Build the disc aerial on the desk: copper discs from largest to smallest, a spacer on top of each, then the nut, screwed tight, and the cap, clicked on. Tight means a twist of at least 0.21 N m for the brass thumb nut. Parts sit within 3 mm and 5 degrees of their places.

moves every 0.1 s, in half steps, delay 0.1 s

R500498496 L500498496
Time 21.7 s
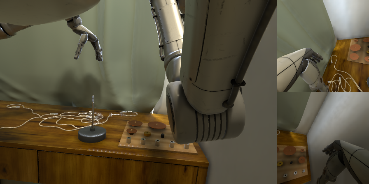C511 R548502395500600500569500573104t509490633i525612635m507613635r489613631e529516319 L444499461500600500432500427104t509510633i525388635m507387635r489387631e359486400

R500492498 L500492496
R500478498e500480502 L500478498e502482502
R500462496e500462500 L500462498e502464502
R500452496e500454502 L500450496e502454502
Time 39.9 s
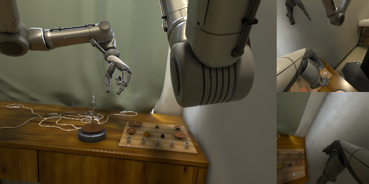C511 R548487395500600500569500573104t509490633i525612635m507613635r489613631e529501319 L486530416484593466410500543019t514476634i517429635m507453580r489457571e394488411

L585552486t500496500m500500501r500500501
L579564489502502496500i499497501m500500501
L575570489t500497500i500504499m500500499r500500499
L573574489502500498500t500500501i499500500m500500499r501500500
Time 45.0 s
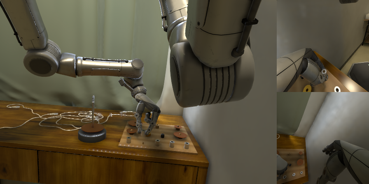C511 R548487395500600500569500573104t509490633i525612635m507613635r489613631e529501319 L512563406485593466410502544004t516465634i517437635m507452568r489454561e420501403

L470450505e470492507
L456426506e453486512
L449412509
L445408511
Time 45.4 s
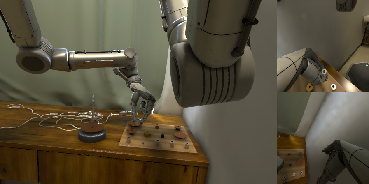C511 R548487395500600500569500573104t509490633i525612635m507613635r489613631e529501319 L504549408485593466410502544004t516465634i517437635m507452568r489454561e410498405

L443406511
L441410511
L429422513
L417438516
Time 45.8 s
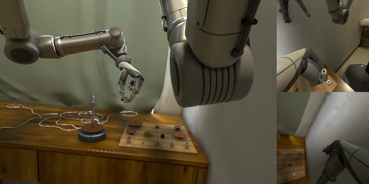C511 R548487395500600500569500573104t509490633i525612635m507613635r489613631e529501319 L490530411486593467410502544004t516465634i517437635m507452568r489454561e396490410

L405458519
L398478522e423466489
L406492521
L421500515
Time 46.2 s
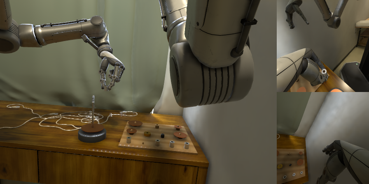C511 R548487395500600500569500573104t509490633i525612635m507613635r489613631e529501319 L469524416486593466410502544004t516465634i517437635m507452568r489454561e378483407

L447508511
L470516505
L488520501
L496522498
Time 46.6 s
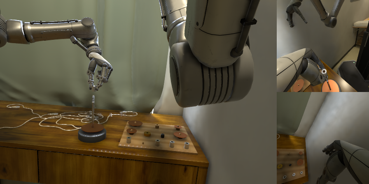C511 R548487395500600500569500573104t509490633i525612635m507613635r489613631e529501319 L462528418485593466410502544004t516465634i517437635m507452568r489454561e373481405

L498516496
L500506496
hold
hold
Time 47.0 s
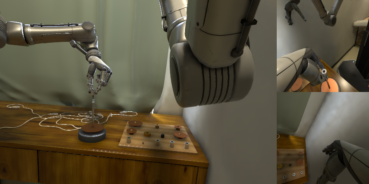C511 R548487395500600500569500573104t509490633i525612635m507613635r489613631e529501319 L461530418485593466410502544004t516465634i517437635m507452568r489454561e373482405

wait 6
L500500498
L500502500
L500504498
L500506496
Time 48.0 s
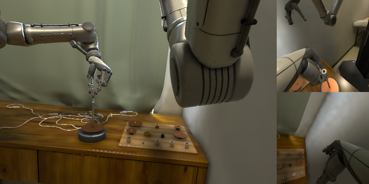C511 R548487395500600500569500573104t509490633i525612635m507613635r489613631e529501319 L461531418485593466410502544004t516465634i517437635m507452568r489454561e374482405

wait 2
L500498498
hold
L500500498
L500508498
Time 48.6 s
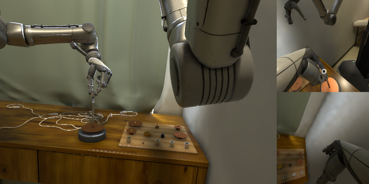C511 R548487395500600500569500573104t509490633i525612635m507613635r489613631e529501319 L461532418485593466410502544004t516465634i517437635m507452568r489454561e374482404

L500516496
L500522496
L500524498
L500518498
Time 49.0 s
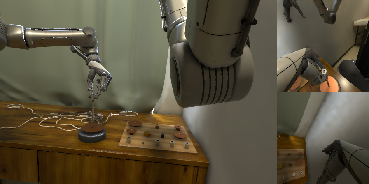C511 R548487395500600500569500573104t509490633i525612635m507613635r489613631e529501319 L461536418485593465410502544004t516465634i517437635m507452568r489454561e375484403

L502512498
L502506496
hold
hold
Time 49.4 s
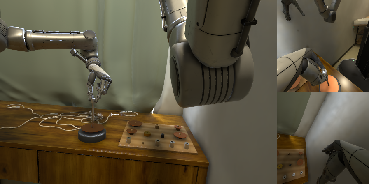C511 R548487395500600500569500573104t509490633i525612635m507613635r489613631e529501319 L461538418485593466410502544004t516465634i517437635m507452568r489454561e375485403

L500498498
L500502498
L500518498
L500538496
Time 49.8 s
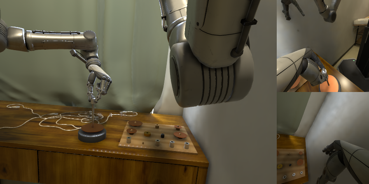C511 R548487395500600500569500573104t509490633i525612635m507613635r489613631e529501319 L461540418485593466410502544004t516465634i517437635m507452568r489454561e375485402

L500562496
L500578498
L502580498
L500570498
